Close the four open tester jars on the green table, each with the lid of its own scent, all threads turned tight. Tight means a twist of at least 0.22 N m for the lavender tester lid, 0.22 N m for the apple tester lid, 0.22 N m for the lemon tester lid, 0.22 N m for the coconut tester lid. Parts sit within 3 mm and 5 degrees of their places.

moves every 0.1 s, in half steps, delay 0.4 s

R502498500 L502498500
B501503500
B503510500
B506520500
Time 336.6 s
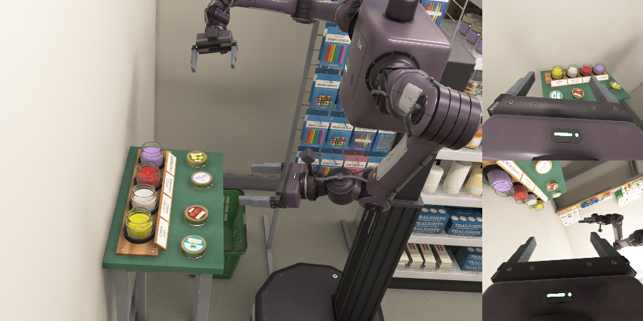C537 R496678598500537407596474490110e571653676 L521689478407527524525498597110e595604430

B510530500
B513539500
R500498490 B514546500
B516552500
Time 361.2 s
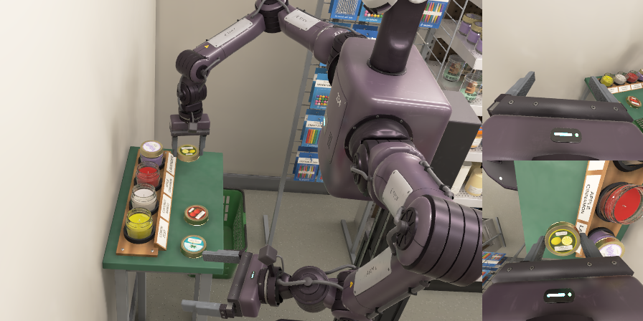C537 R482731557500600500403500476068e536631600 L496689406407528524525498597110e570604357

R466496398498494500500
R466496400498494500500
R466496398500494502500
R466496398500492502500e461500397
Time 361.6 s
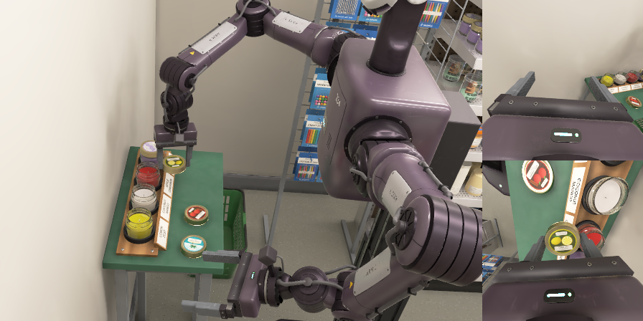C537 R473727534500600501404500471068e522629586 L496689405407527524525498597110e570604358

R466496402e470484389
R467494404498494502500e480488390
R473500421
R484510450500498500500
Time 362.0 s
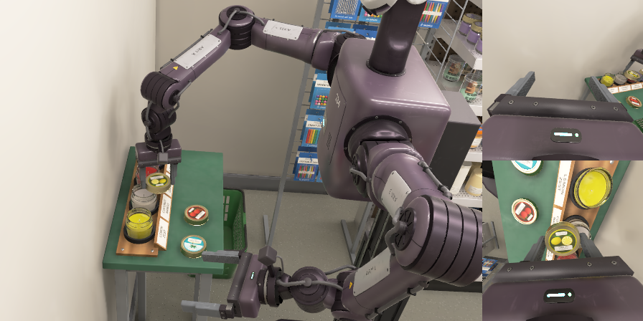C537 R465726511500600500406500467068e510631567 L496689405407528524524498597110e570604358

R490512477
R497512492
R502508500
R504504501
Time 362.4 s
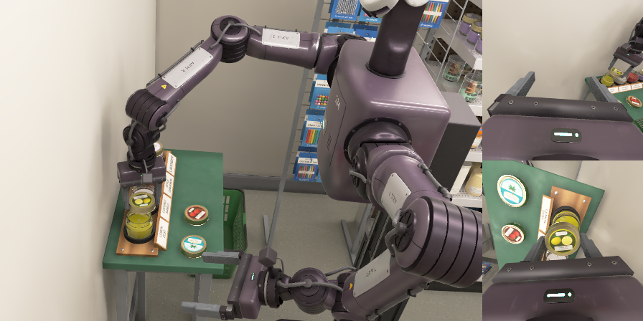C537 R458727492500600500407500463068e506630545 L496689405407528524524498597110e570604358

R502502502
R502500502
hold
hold
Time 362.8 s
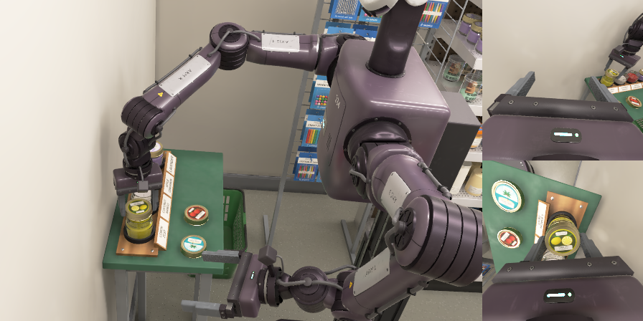C537 R457729490500600500407500463068e505632540 L496689406407527524525498597110e570604358

hold
hold
R505498503
R505498505
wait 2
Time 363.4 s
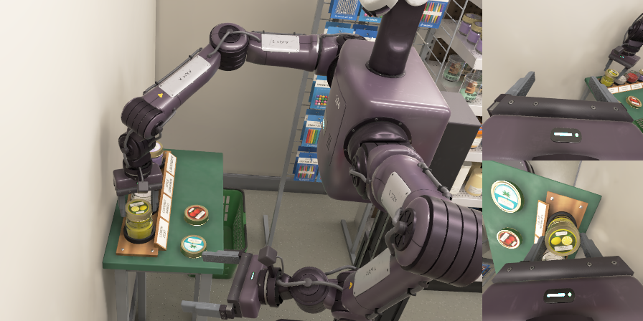C537 R457729490500600500407500463068e505632539 L496689405407527524525498597110e570604358

hold
R502512502
R502526502
R502526502
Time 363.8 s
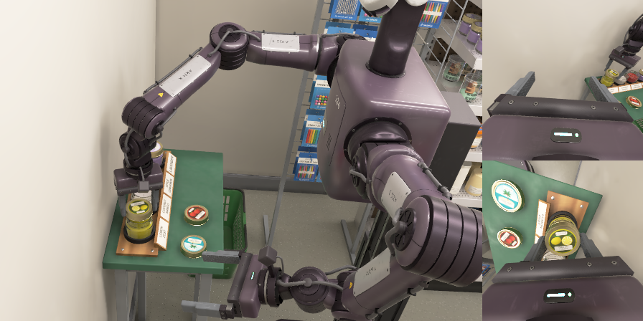C537 R457729490500600500407500463068e505632540 L496689405407527524525498597110e570604358

R502520502
R500514502498498502500
R500506502498500502500
R500504502500514500500
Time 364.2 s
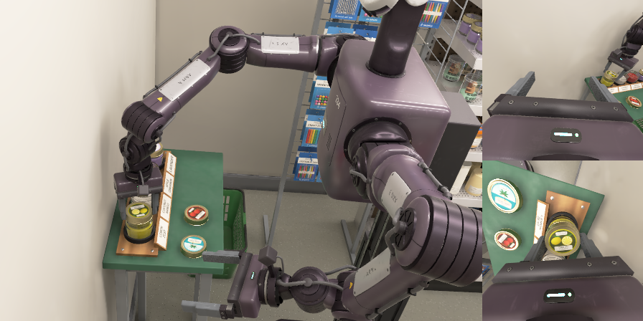C537 R457733490500600501407501463068e505635539 L496689405407527524525498597110e570604358

R500504502500530500500
R500504502498556502500
R500504502498580502500
R500504502500594500500
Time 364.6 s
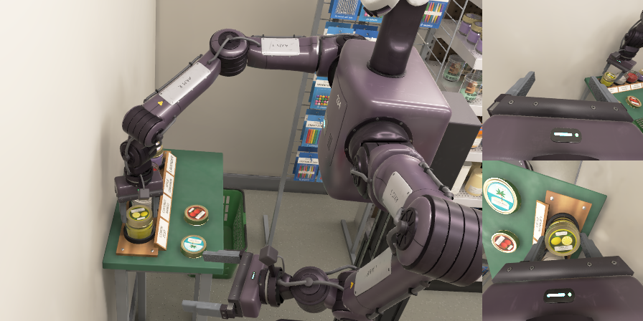C537 R457735490500600500406500467068e505636538 L496689405407527524525498597110e570604358

R500504502500600502500e504518497
R500504502500602502500e501508494
R500504502500602502500e501504494
R500504502500602502500e501506496
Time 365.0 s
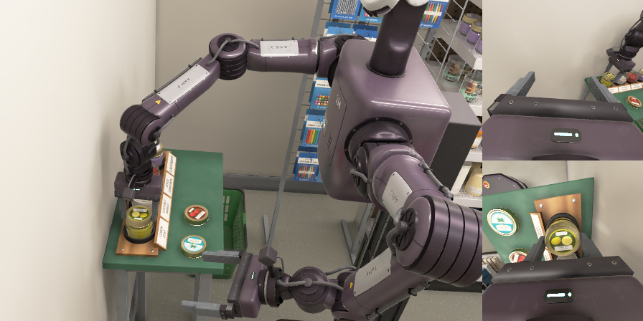C537 R457735490500600500401500511068e506639540 L496689405407527524525498597110e570604358

R501504504500602502500e499504496
R501504504500604502500
R501504504500602502500
R501504504500592502500e502516498
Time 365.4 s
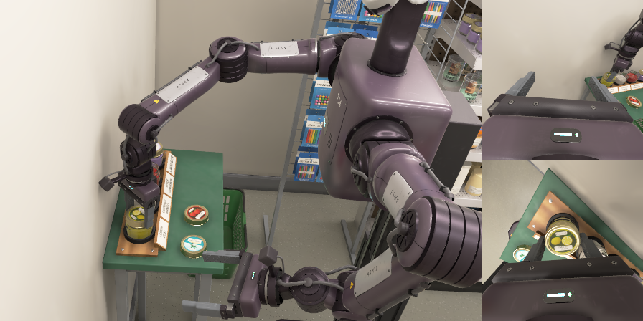C537 R457735490500600500436500577068e506641540 L496689405407527524525498597110e570604357

R501504504500578502500
R501504504500556502500
R501504504500536500500
R501504504500518500500
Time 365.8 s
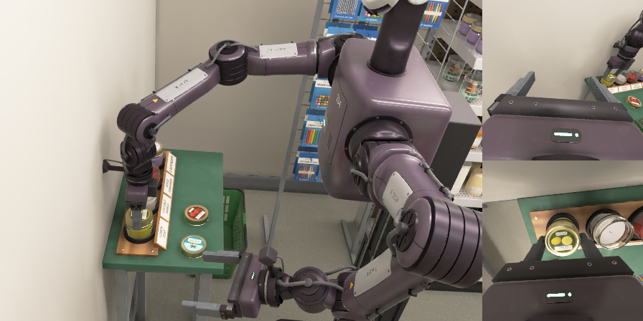C537 R457735490500600500514500599068e506644541 L496689405407527524525498597110e570604358

hold
hold
R501504504500502500515
hold
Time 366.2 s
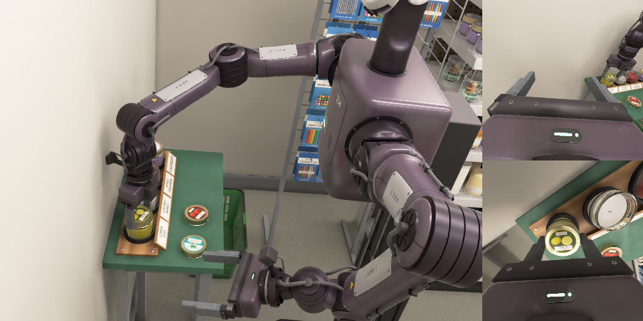C537 R457735490500600499542501591068e507646541 L496689405407527524525498597110e570604358

hold
hold
hold
R502502502
R504498501500498500500
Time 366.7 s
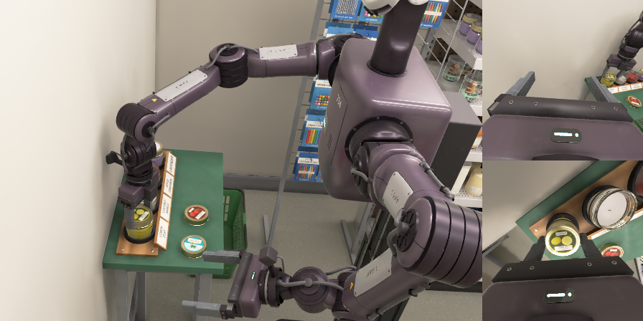C537 R457735490500600499543500590068e507646541 L496689405407527524525498597110e570604358

R506496501500486502500
R504496501500470502500
R503496504500444500500
R500496502500422500500
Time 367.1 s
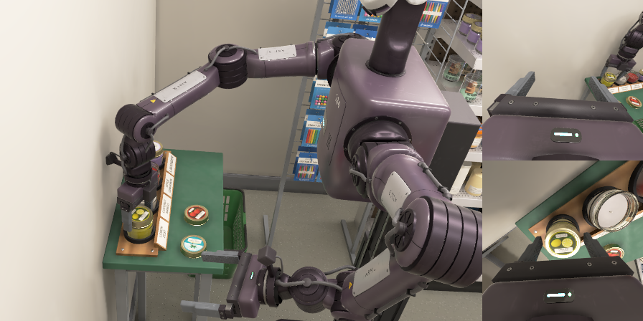C537 R456736491500600500543500590083e507646541 L495689405407528524525498597110e570604358

R500498502500408500500e496478485
R504498501500402500500
R504496501500400500500
R503498504500400500500
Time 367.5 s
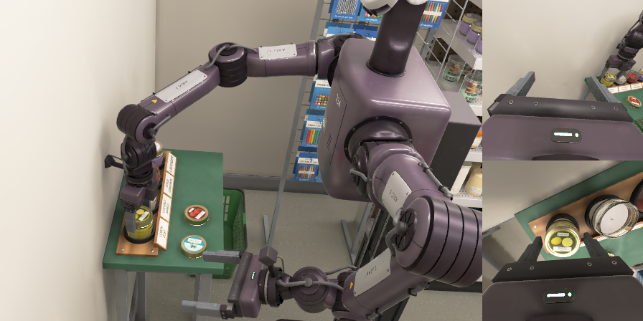C537 R457736491500600500512500599083e506644541 L496689405407527524525498597110e570604358

R503498504500398500500
R502496502500398500500e499474484
R502496502500400500500
R502496502500402500500
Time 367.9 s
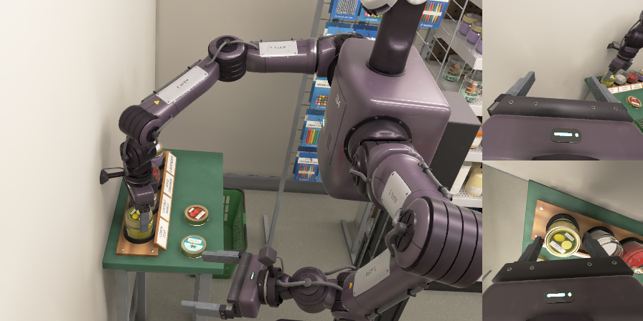C537 R457736490500600500449500586083e506640540 L496689405407527524525498597110e570604358

R505498503500410500500
R505498503500422500500e499476484
R503498504500446502500
R502496502500468500500
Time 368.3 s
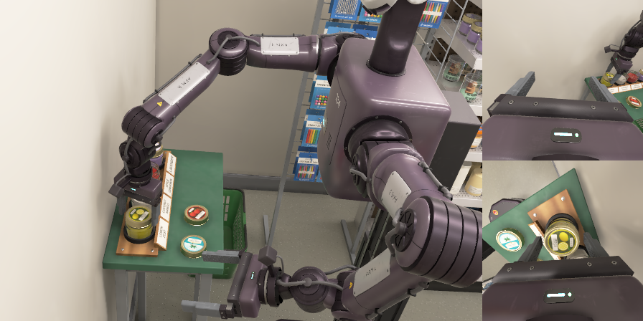C537 R457736490500600500401500517083e505633537 L496689405407527524525498597110e570604357

R502498502498486500500
R502498502498496500500
hold
hold
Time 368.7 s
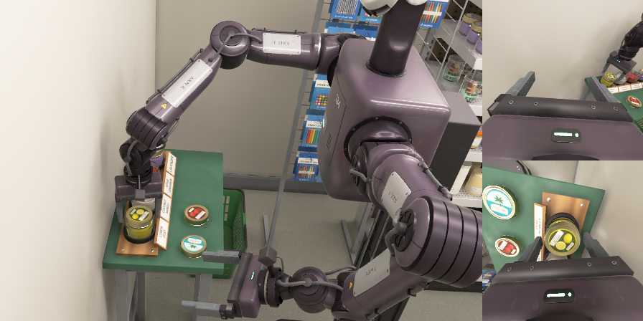C537 R457735490500600500406500467083e505629536 L496689405407527524525498597110e570604358

R502498502500500500460
R502498502500500500460
R502500502500500500460
R502500502500500500460
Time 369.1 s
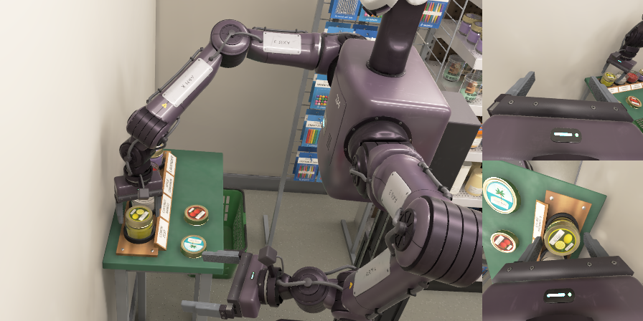C537 R457735490500600500407500463083e505629536 L496689405407527524525498597110e570604358

R500498502500500502460
R500498502500500502490
R500498502500502502490
R500498502498512502490
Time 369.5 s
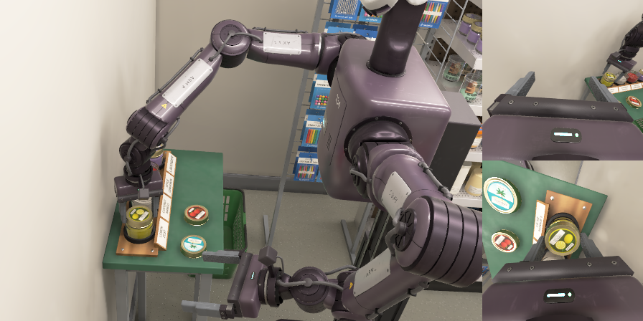C537 R457735490501600500407501463068e505629536 L496689405407527524525498597110e570604358

R500498502498526502500
R500500502500550502500
R500500502500572502500
R500500502500586502500
R500500502500594502500
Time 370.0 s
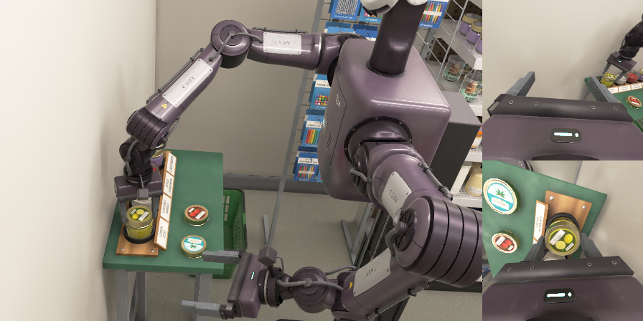C537 R457735490500600500405500469068e505630536 L496689405407527524525498597110e570604358

R500500502500598502500e500520500
R500500502500600502500
R500500502500600502500
R500500502500598502500
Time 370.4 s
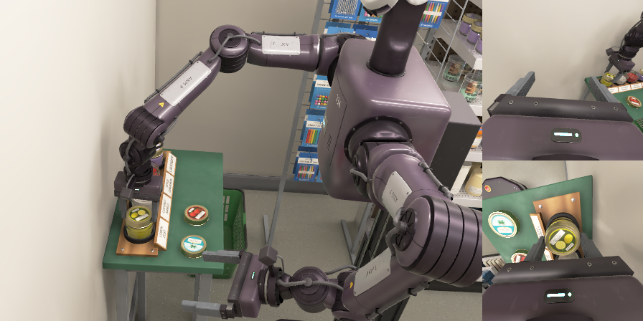C537 R457735490501600500401501515068e505634538 L496689405407527524525498597110e570604358

R498500502500596502500
R498500502502594502500e503506491
R498500502502584502500
R498500502502572502500
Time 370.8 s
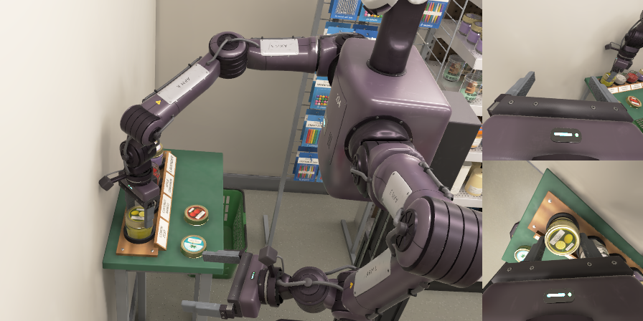C537 R457735490501600500438501578068e506639540 L496689405407527524525498597110e570604357

R498500502502558502500
R498500502502546502500
R498498502502532502500
R498498502502522500500
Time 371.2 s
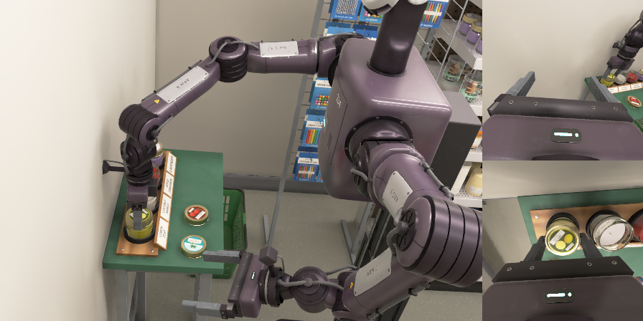C537 R457736490500600499508501600068e506642541 L496689405407527524525498597110e570604358

hold
hold
R498498502502506502515
hold
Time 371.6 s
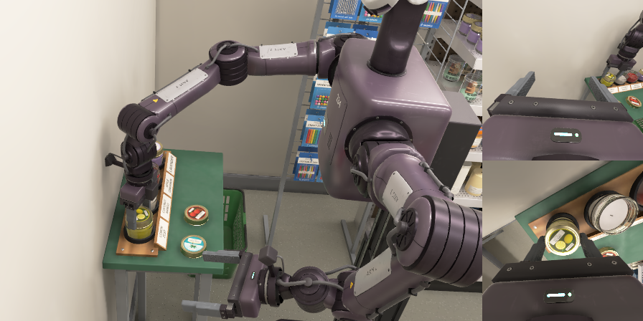C537 R457736490500600499536501593068e506644541 L496689405407527524525498597110e570604358

hold
hold
R505498503500500500500
R507486503500492500500
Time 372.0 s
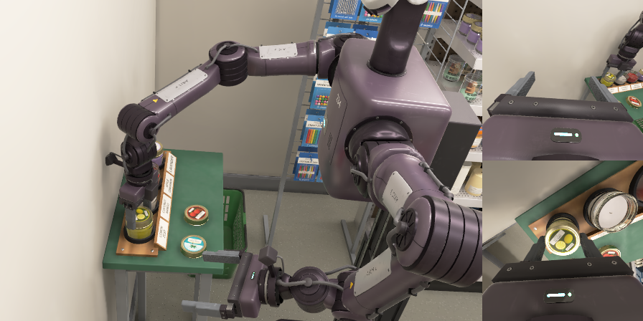C537 R457736490500600500537500593068e506644541 L496689405407527524525498597110e570604358

R507470503500478500500
R520460499500456500500e495464509
R538458496500438500500e495450517
R563476490500422500500e500456524
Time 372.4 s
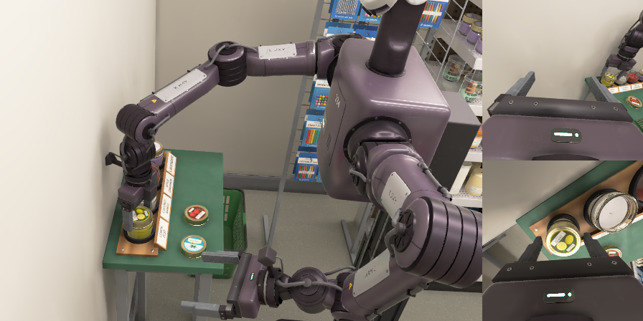C537 R457735490500600500536500593083e506643541 L496689405407528524525498597110e570604358

R583496487500410498500e502482524
R591506486500406498500e501492518
R589508484500406500500
R583524487500404500500
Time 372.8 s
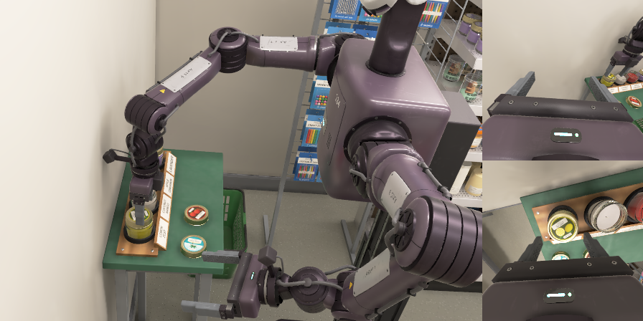C537 R462727489499600500501500600083e506637544 L496689405407527524525498597110e570604358

R571540489500404500500
R555542491500406500500
R538534494500408500500e496492476
R524524496500416498500
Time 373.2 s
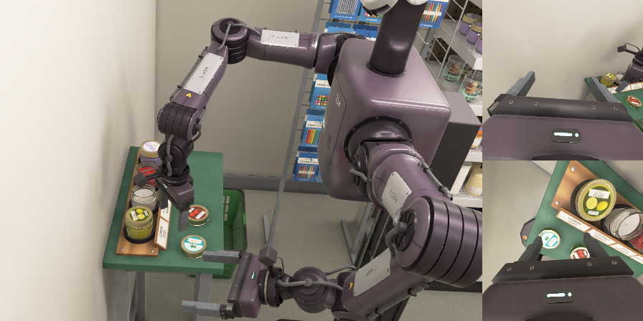C537 R483730485499600500428500569083e506633549 L496689405407527524525498597110e570604358

R516514499500428500500
R510506500500448500500
R506502501500470500500
R504502501500486500500
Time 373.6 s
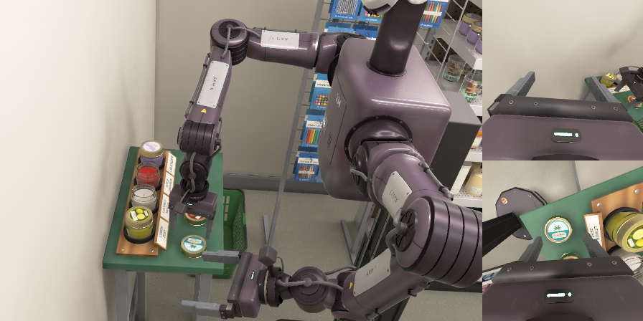C537 R491738483500600500401500514083e506633547 L496689405407527524525498597110e570604357

hold
R502500502
hold
hold
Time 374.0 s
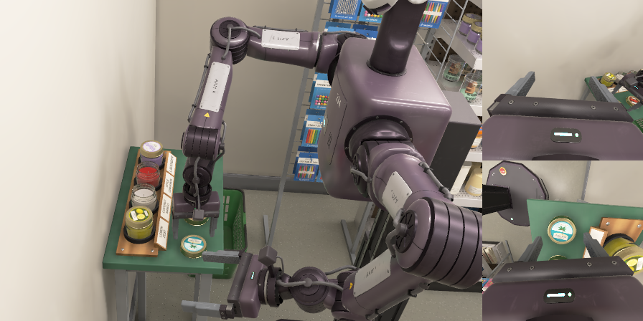C537 R493740483500600500402500480083e505631544 L496689405407527524525498597110e570604357

hold
R502520502
R504540501
R504542501
R502534502
R503522504
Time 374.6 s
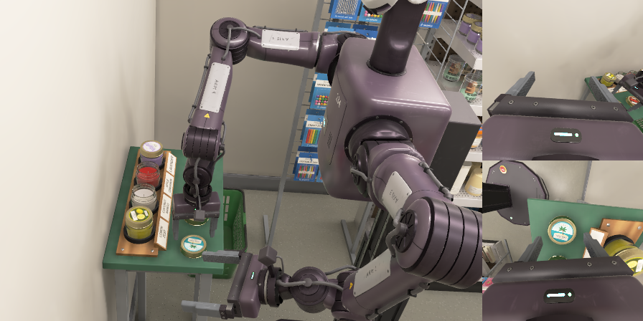C537 R493740482500600500402500479083e505631544 L496689405407527524525498597110e570604357

R502512502e501502496
R500506502
hold
R502500502
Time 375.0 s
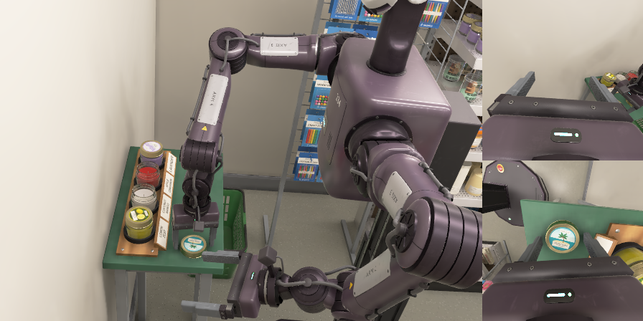C537 R494750482500600500402500479083e506637542 L496689405407528524525498597110e570604357

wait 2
R502498502498500500460
R502498502498500500460
R503498504500500500460
hold
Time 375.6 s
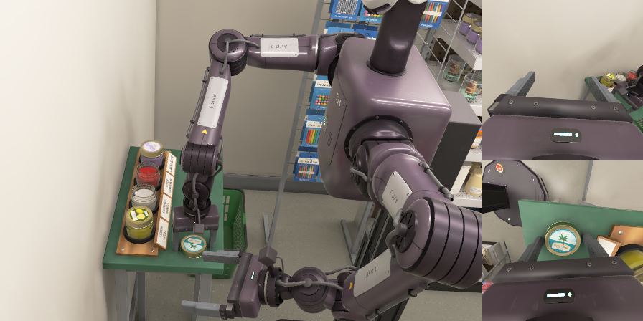C537 R494751482500600500402500479083e506637541 L496689405407527524525498597110e570604357

hold
R502500502500500500460
R502500502500500500490
R502500502500500500490
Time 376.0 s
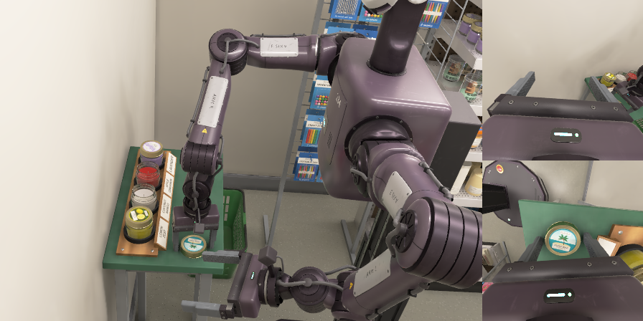C537 R494751482500600500402500479083e506637542 L496689405407527524525498597110e570604357

R502496502500500500490
R502478502
R499456504
R488434514
R474422526500496500500
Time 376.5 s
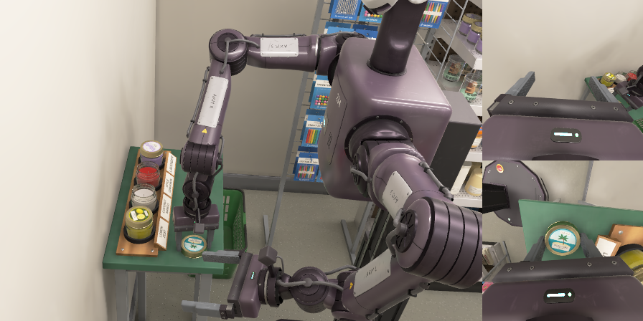C537 R494751482500600500402500479068e506637542 L496689405407527524525498597110e570604357

R454428544500494500500e505444534
R440442556500492500500
R431456564500490500500
R426468567500490500500
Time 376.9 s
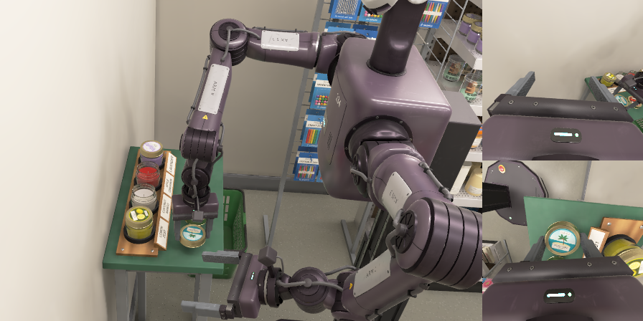C537 R491740484500600500402500479068e505632545 L496689405407527524525498597110e570604357

R424482569500490500500
R424490569500490500500
R429496564500492500500
R438498558500492502500
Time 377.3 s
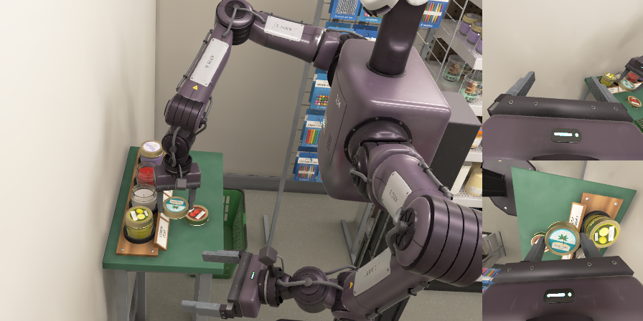C537 R478728497500600500404500472068e507622553 L496689405407527524525498597110e570604358

R458506541500494502500
R477512524500496502500e495522495
R492512511
R499508506
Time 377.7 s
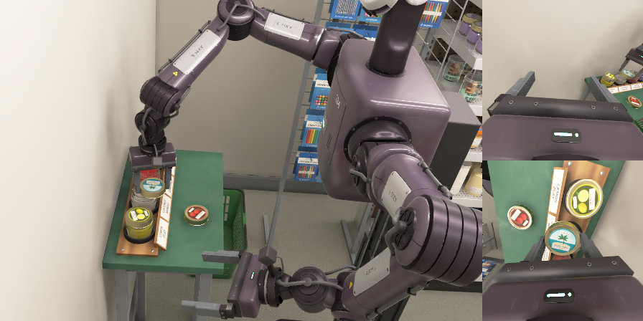C537 R460726512500600500406500465068e508620557 L496689405407528524525498597110e570604358

R502506502500500500500
R502502502
hold
hold
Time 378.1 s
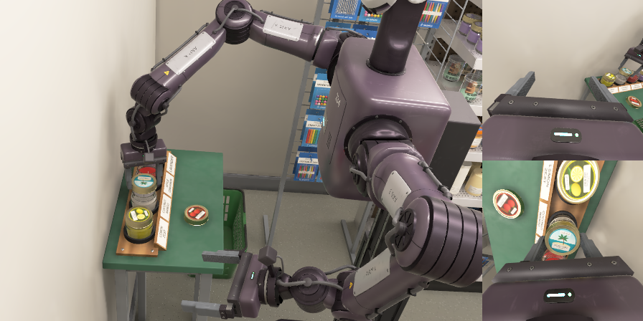C537 R456729516500600500407500463068e508623558 L496689405407527524525498597110e570604357

R502512502
R502524502
R502526502
R502520500
R502512500
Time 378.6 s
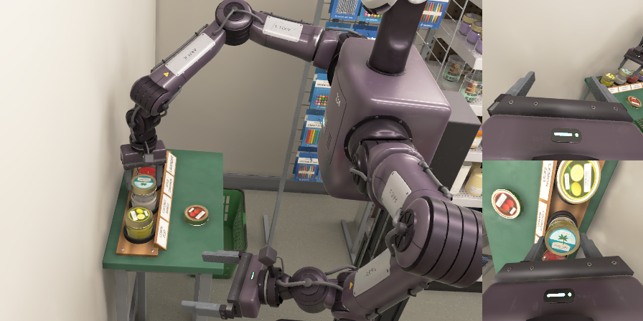C537 R456730515500600500407500463068e508624557 L496689405407527524525498597110e570604357

R502506502498502500500
R502504502498512500500
R502504502500530500500
R502504502500556500500
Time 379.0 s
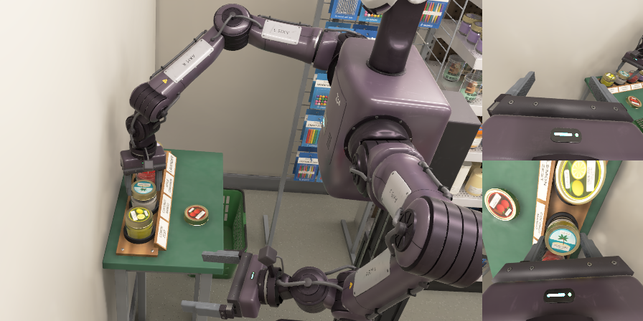C537 R456735515500600500407500463068e507627556 L496689405407528524525498597110e570604357

R502504502498580500500
R502506502498594500500
R502506502500600500500e500526502
R502506502500602500500
